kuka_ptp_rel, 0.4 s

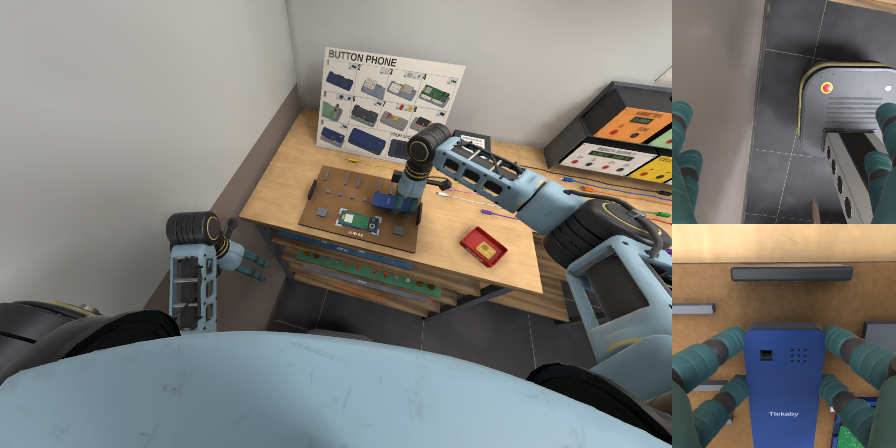R joints 67 30 -79 79 70 -85 -123, 527 -143 894, 0 -1 -100, -99 15 0, 45, tips 19 -30 130, 19 31 131, -19 30 131, -19 -31 131. L joints -20 -1 12 134 4 -114 80, 289 292 853, 0 0 -100, 0 -100 0, 112, tips 19 66 131, 19 -66 131, -19 -66 131, -19 66 131. Torso joints 756. Base. Camera 120 7 1439, 50 6 -86, 12 -99 0

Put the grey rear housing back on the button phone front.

R: PTP_REL {A1 -0.96, A2 -5.29, A3 -1.35, A4 5.73, A5 -2.38, A6 -2.99, A7 10.94}
R: GRIP(29.7)
